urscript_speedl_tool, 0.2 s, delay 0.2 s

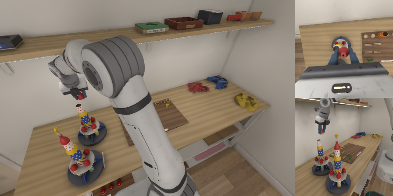R -366 442 518, -13 94 31, 91 -1 41, 33. Camera 1586, 0 66 75, 100 0 0

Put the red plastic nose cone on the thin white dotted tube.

speedl(in_tool([-0.029, -0.034, 0.077, 0.00, 0.00, 0.00]), a=5)
rq_move(190)
